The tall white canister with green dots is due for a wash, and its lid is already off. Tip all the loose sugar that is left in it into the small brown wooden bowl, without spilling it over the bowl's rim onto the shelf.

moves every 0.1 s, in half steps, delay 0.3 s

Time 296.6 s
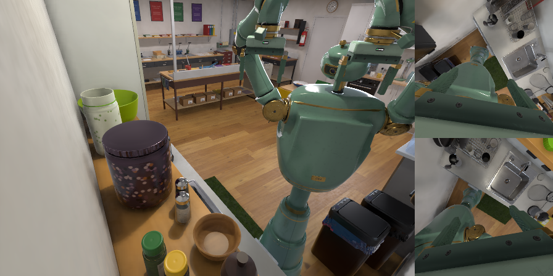C532 R546543421500600500403500523110e539523483 L612543395499600500402499521110e675522409

hold
R495498497497498501500
R485498491493496500500
R467500485486494501500
R450500479479490504500
R438500475473486507500
R433500472469484509500
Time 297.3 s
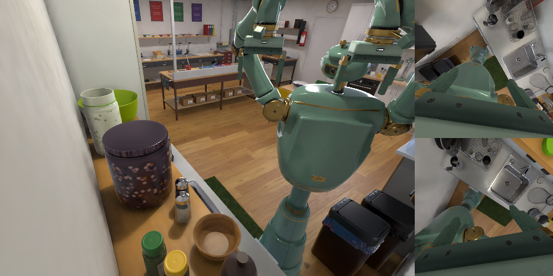C532 R542543419500600494402501520110e536525484 L613543395499600500402499521110e675522409

R431498471467484508500
R434496470466486510500
R438494467466486510500
R439492466467486508500
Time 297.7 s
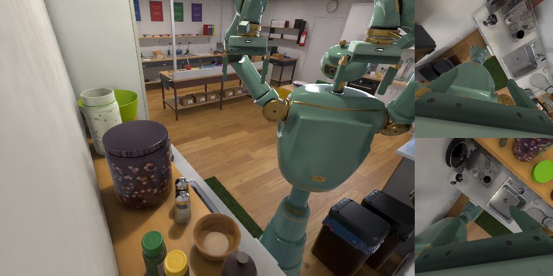C532 R528543413497596471400499508110e527533486 L612543395499600500402499521110e675522409

R437490465467486508500e458552496
R437490465465486507500
R437490465466488506500
R437490465466486506500
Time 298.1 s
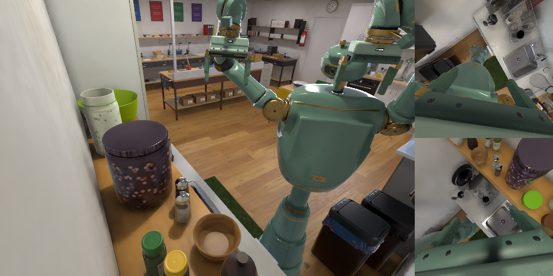C532 R514541405495585448400493498110e518544486 L612543395499600500402499521110e675522409

R437492465466486505500
R437496465466486506500
R439498466466486506500
R440500468466486506500
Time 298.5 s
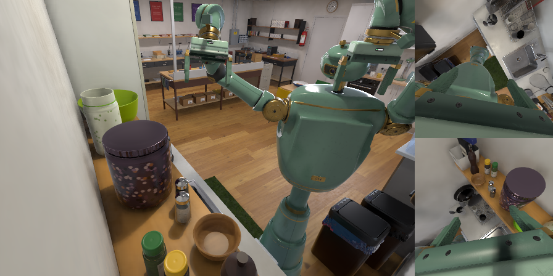C532 R499539397500569428401488489110e511554484 L612543395499600500402499521110e675522409

R440502471465486507500
R443502475465486507500
R447502480464488509500
R452502483466492510500
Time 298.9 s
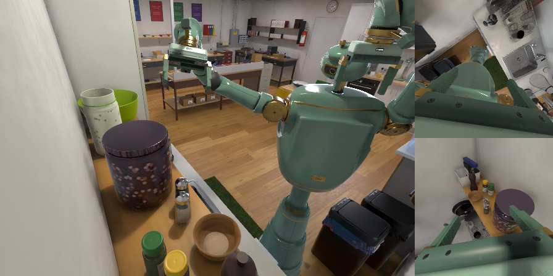C532 R485540389507549413404479481110e506564482 L612543395499600500402499521110e675522409

R455502485465494512500
R456500488465496512500
R458498491465498512500
R461494495464502513500
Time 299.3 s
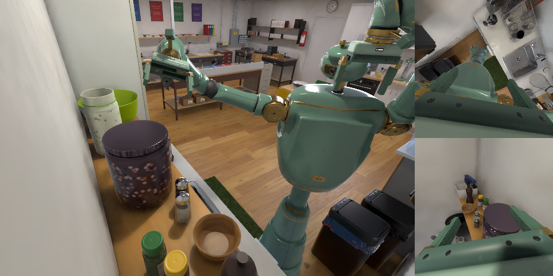C532 R474540385511525404408467481110e504573480 L612543395499600500402499521110e675522409

R463492499467506513500
R464494502467508513500
R465492504467512513500
R464492506468516511500
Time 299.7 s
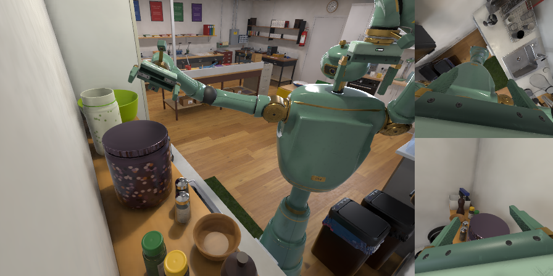C532 R466539384510503401411456490110e503578480 L612543395499600500402499521110e675522409

R464494509470518508500
R464498509471522506500
R463500511473524502500
R465502512475526499500
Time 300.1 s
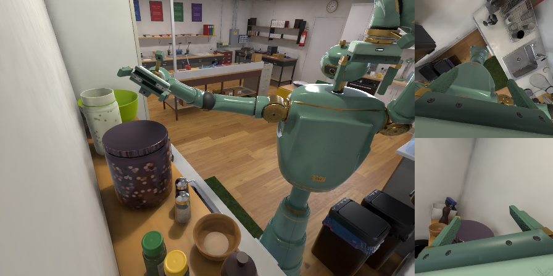C532 R457538385500476403416448513110e502588481 L612543395499600500402499521110e675522409

R468506511476528497500
R471508510477530496500
R472512511481530493500
R475512511483530490500
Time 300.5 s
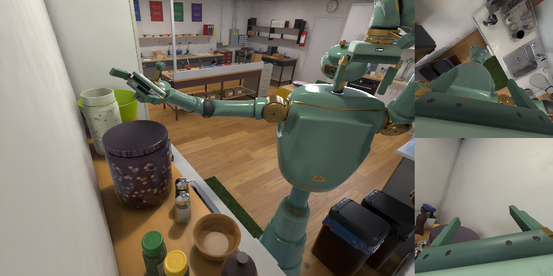C532 R448538387481457412422453540110e503597481 L612543395499600500402499521110e675522409

R478510513481530489500
R482510515479530488500
R485510517482530487500e507534485
R488508521482530487500e506530483
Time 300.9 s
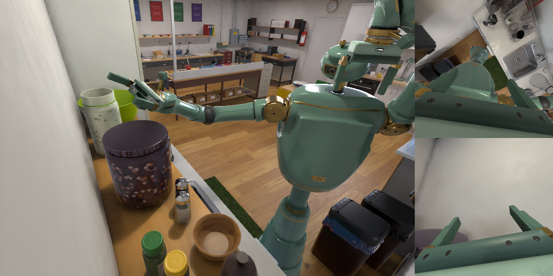C532 R442541389459447426430466563110e504606480 L612543395499600500402499521110e675522409

R492508525483530485500e506526483 L502498501
R493506531483530485500e505520484
R495508536487530483500e505518487
R494512541488528481500e505518487 L502500501
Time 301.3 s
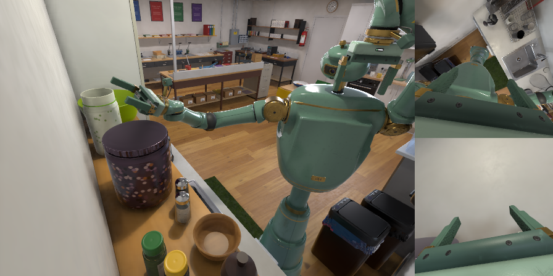C532 R439543394438444445444483581110e505612477 L612543395499600500402499521110e675522409

R494514545492528479500
R493522547498526473500
R493526547501522471500
R495528544507516469500
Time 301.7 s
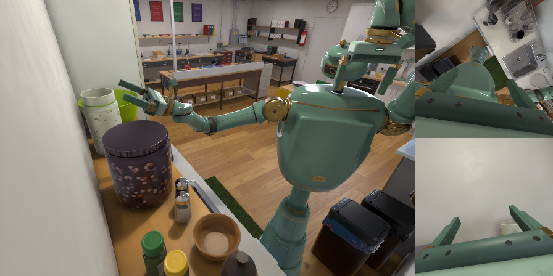C532 R438545401422449463459496591110e506615475 L612543395499600500402499521110e675522409

R497530540511508467500
R499530537513502466500
R501528533513498466500e497492512
R503524530511494469500
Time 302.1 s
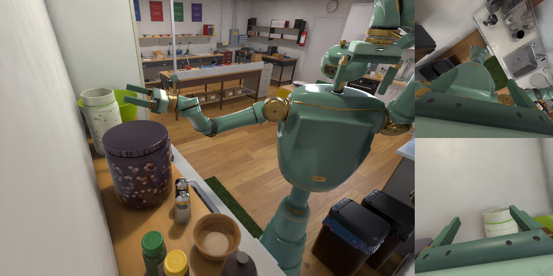C532 R436552412407472474473501596110e507618475 L612543395499600500402499521110e675522409

R502516524507492476500
R501510517503492483500
R501506510501496491500
R501502503500500496500
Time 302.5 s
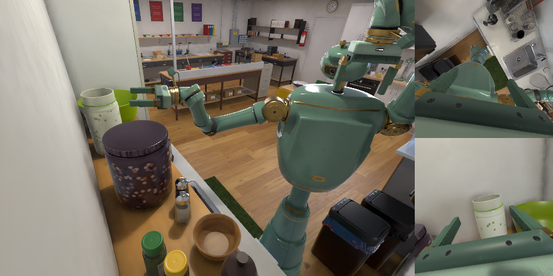C532 R437558418405496469469499595110e507617477 L612543395499600500402499521110e675522409

hold
hold
hold
hold
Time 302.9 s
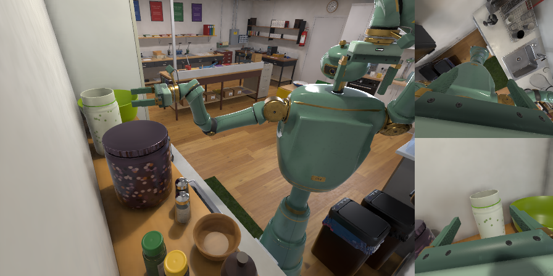C532 R437559419406500467467500594110e507617477 L612543395499600500402499521110e675522409

hold
R501498503
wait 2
R500498500
R490498497
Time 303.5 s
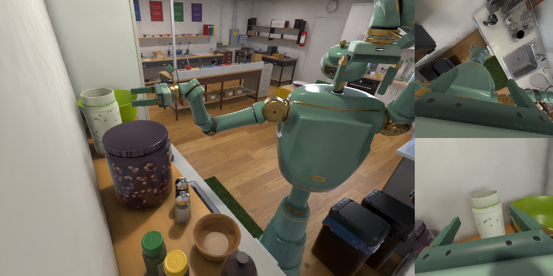C532 R437559420406500467467500594110e507617477 L612543395499600500402499521110e675522409

R480496495
R463492492
R448488485
R440488483
R440492483
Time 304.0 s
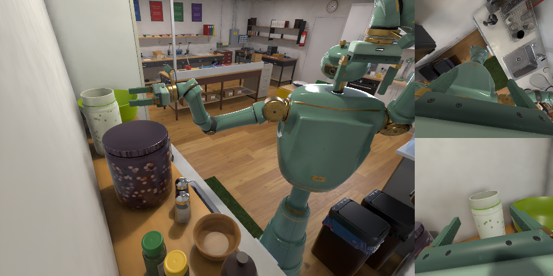C532 R434558419406500467467500594110e506616477 L612543395499600500402499521110e675522409

R448496483
R454498484
R460498485
R465498488
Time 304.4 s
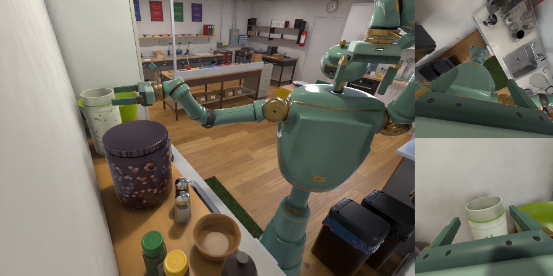C532 R420556415405500467467500595110e503603477 L612543395499600500402499521110e675522409

R473500491
R478500494
R486498496
R492498498
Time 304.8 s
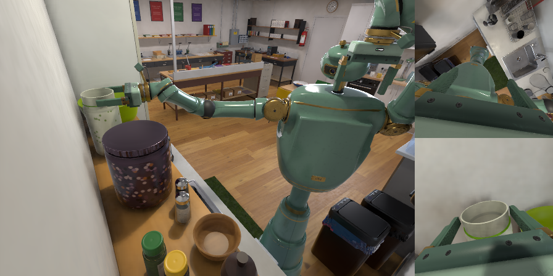C532 R411556412405500467467500595110e502590479 L612543395499600500402499521110e675522409

hold
hold
hold
R502498501499500502460
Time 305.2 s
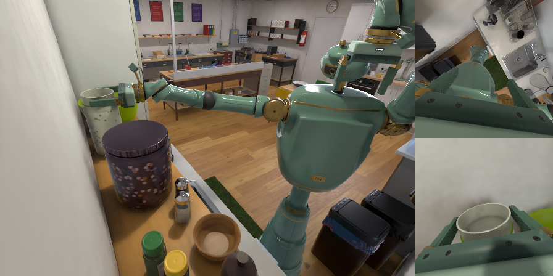C532 R408556411406500467467499594110e502583480 L612543395499600500402499521110e675522409

R502498501499500502460
R501500498500500500460
R501500498500500500490
R502500501500500500490
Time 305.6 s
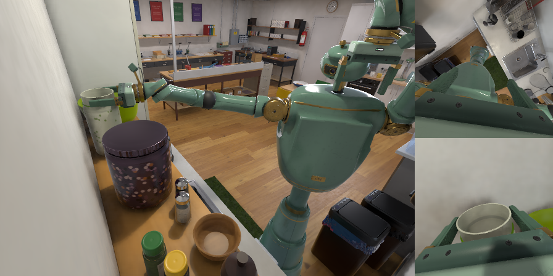C532 R408556411406500467467500594096e502584480 L612543395499600500402499521110e675522409

R502498501500500500490
hold
hold
hold
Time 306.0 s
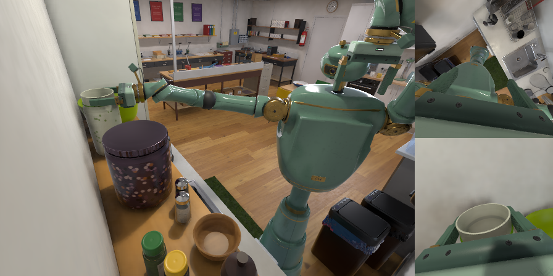C532 R408556411406500467467500594096e502584480 L612543395499600500402499521110e675522409

hold
R501498498
hold
R502498501
hold
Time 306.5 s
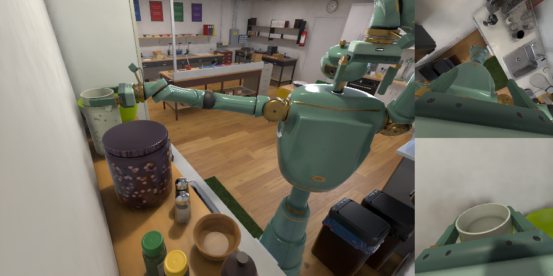C532 R408556411406500467467500594096e502584480 L612543395499600500402499521110e675522409

hold
R502492501
R503482499
R510468499497498498500
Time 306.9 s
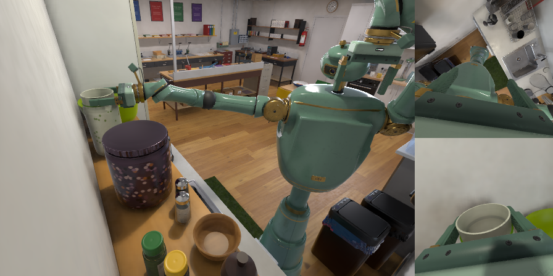C532 R408556411406500467467500594096e502584480 L612543395499600500402499521110e675522409

R518456497493494496500
R537444497487488495500
R555444498483484494500
R574450500481480493500e490580485
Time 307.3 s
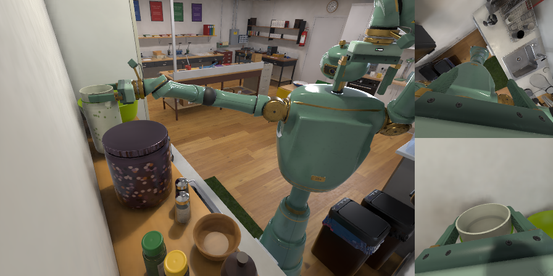C532 R409550410406501465465503594096e503578481 L612543395499600500402499521110e675522409

R591460503480476490500e495592469
R601472507480476490500e501586468
R606484505482476491500e504572470
R608494499480478490500e506556478
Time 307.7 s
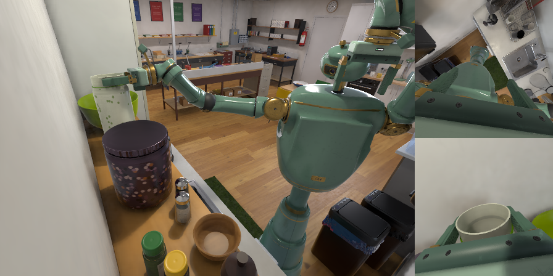C532 R425540411413501451452518586096e502592478 L612543395499600500402499521110e675522409

R608500490479478488500
R605508477481478484500
R600512462481480481500
R593514446479482480500
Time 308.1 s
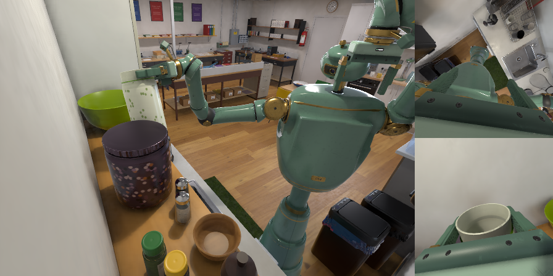C532 R449538410423500436440534572096e503605473 L612543395499600500402499521110e675522409

R586516435479482480500
R579520426482484480500
R574522419482486480500
R565522415482488480500
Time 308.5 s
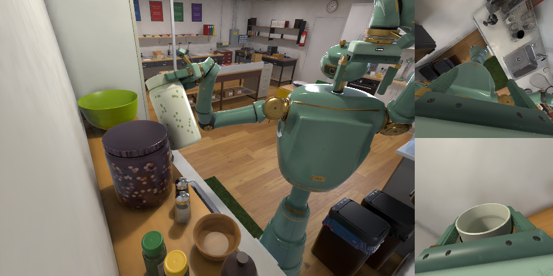C532 R470542400433500425437553557096e504608471 L612543395499600500402499521110e675522409

R560522412483488478500
R556522410485488479500e496476472
R553524408486488477500e505506433
R552524405484488476500e516530407
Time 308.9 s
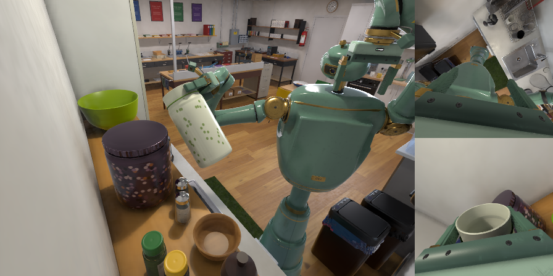C532 R484547381440500420442569543096e503603469 L612543395499600500402499521110e675522409

R553524404485490479500
R555524405486490477500
R556524407486490477500
R554524409486490477500
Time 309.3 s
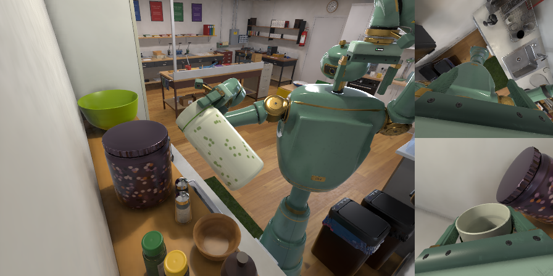C532 R494552360447500415452582531096e506607451 L612543395499600500402499521110e675522409

R553524408485490475500
R553524408485490475500
R551524407487490476500e550512437
R550524409488490477500e548506443
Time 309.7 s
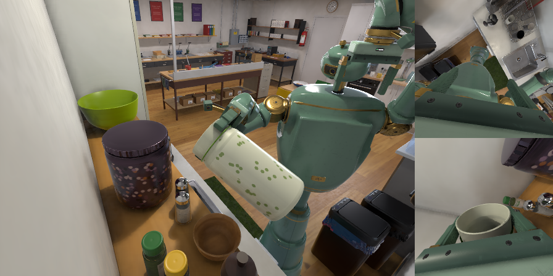C532 R505558340453500412465592519096e516614431 L612543395499600500402499521110e675522409

R547522414488490477500e549504445
R541520424491492480500e544500454
R533516441493494484500
R524510461494496487500
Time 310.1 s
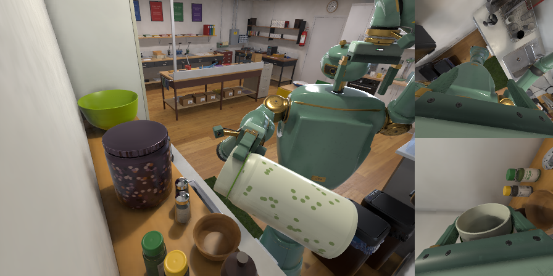C532 R515563319459500409481598509096e527616418 L612543395499600500402499521110e675522409

R516506477495496492500
R508502491498498496500
R503498499
hold
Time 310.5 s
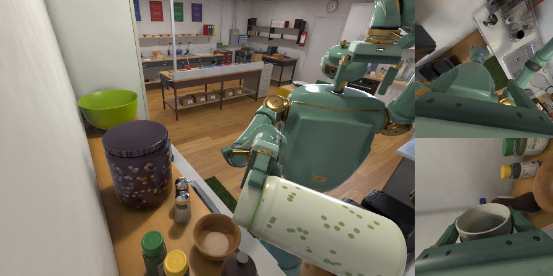C532 R520566309462500407489599505096e533615413 L612543395499600500402499521110e675522409

hold
R502498501498500496500
hold
hold
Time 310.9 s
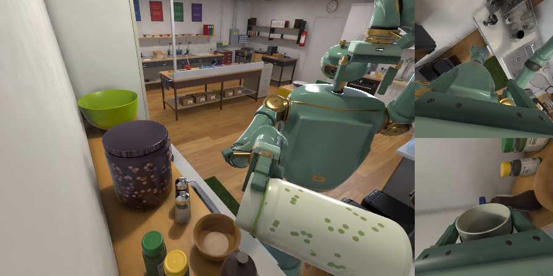C532 R520566309462500407489599505096e533615412 L612543395499600500402499521110e675522409

hold
hold
hold
hold
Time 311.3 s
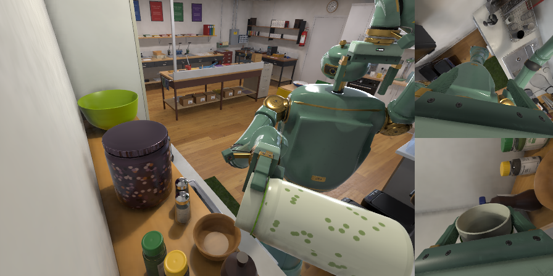C532 R521566309462500407490599504096e533616412 L612543395499600500402499521110e675522409

hold
hold
hold
hold
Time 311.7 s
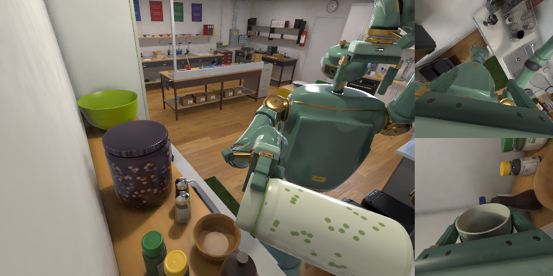C532 R521566309462500407490599504096e533616412 L612543395499600500402499521110e675522409

hold
hold
hold
hold
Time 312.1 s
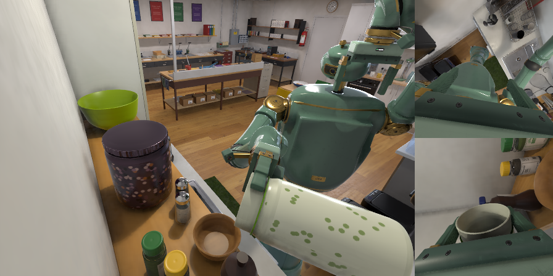C532 R521566309462500407490599504096e533616412 L612543395499600500402499521110e675522409

hold
hold
hold
R499500502498500496500
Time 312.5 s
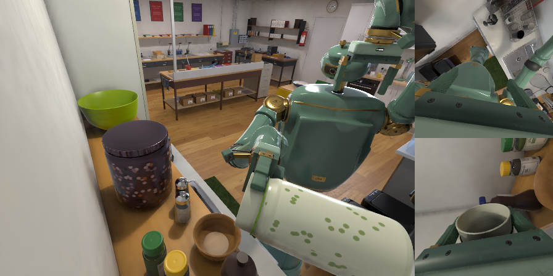C532 R521566309462500407490599504096e533616412 L612543395499600500402499521110e675522409

R495504504496500491500
R491510507495500485500
R487514506491500480500
R481520508488500474500
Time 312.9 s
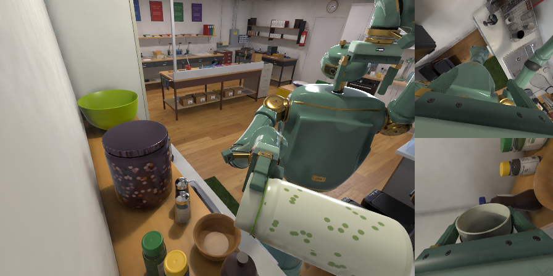C532 R520566309462500407493600503096e533616413 L612543395499600500402499521110e675522409

R480524509488502469500
R480524509488502469500
R482522510487500471500e503522511
R486518508489500475500e501516510
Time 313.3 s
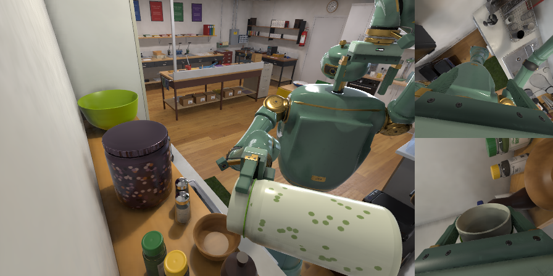C532 R516571310462500407512599495096e535621414 L612543395499600500402499521110e675522409

R489512507491502476500
R492510505493502480500
R493508503495500485500
R495504504494500487500
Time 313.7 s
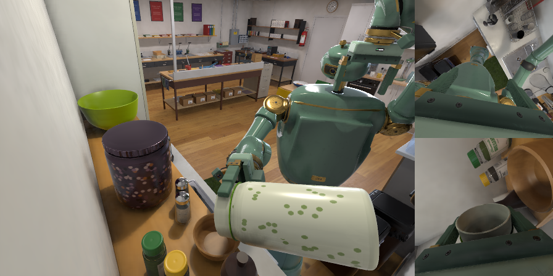C532 R512575312462500407531594487096e536625416 L612543395499600500402499521110e675522409

R497502505495500490500
R498502503496500491500
R498500503496500491500
R499500502495500492500
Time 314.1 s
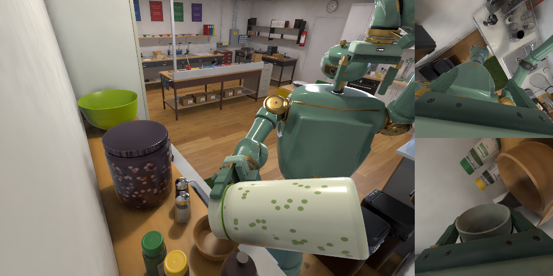C532 R511577312462500407540590484096e537627416 L612543395499600500402499521110e675522409

R499500502497500493500e512506496
R499502502497500493500e517508491
R498500503495500492500e516508493
R498500503496500491500
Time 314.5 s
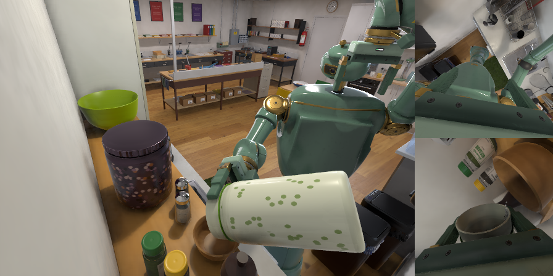C532 R510577313462500407544588482096e538628416 L612543395499600500402499521110e675522409

R498500503498502492500
R499500502497502493500
R498500503497500493500
R498500503497500493500
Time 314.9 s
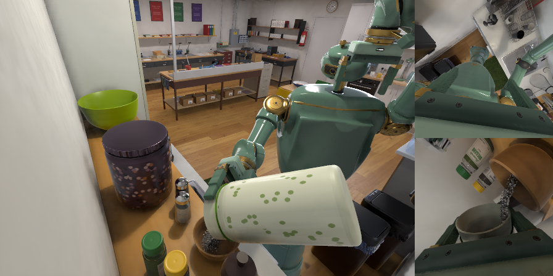C532 R510578313462500408550584480096e541629415 L612543395499600500402499521110e675522409

R496500502497500493500e516504493
R496500502496500491500e521506489
R498500503496500491500
R498500503496500491500e513504494
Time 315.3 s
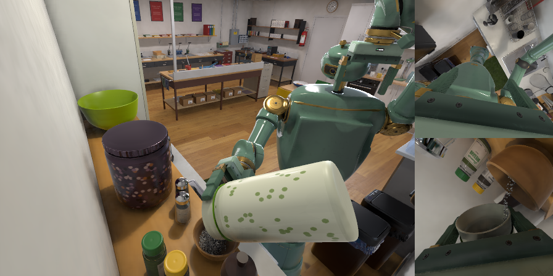C532 R509578313462500407553582478096e543630414 L612543395499600500402499521110e675522409

R495500504496500488500
R495500504494500487500
R494500506494500487500
R492502505493500484500
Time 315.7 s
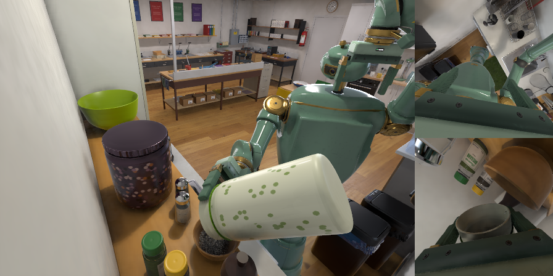C532 R508579314462500407559577476096e545631413 L612543395499600500402499521110e675522409

R492502505493502484500e521502492
R492502505493502484500e529502487
R492502505493500484500e522502490
R491502507493500484500e520500491
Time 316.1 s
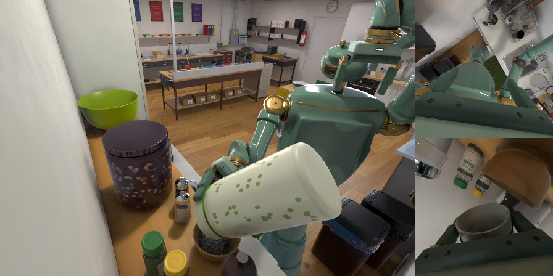C532 R506579315462500407568568472096e549632412 L612543395499600500402499521110e675522409

R491502507493500484500e520500491
R492502505494500487500e520500491
R496502502496500491500e518498490
hold
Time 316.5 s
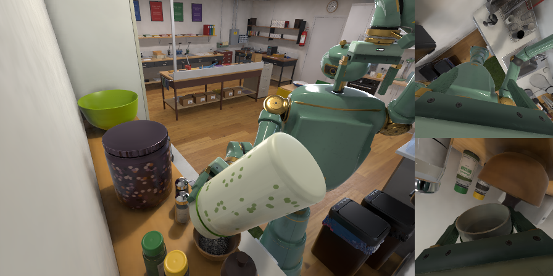C532 R504580315462500407575559469096e552632410 L612543395499600500402499521110e675522409

hold
hold
hold
R503496502501500503500
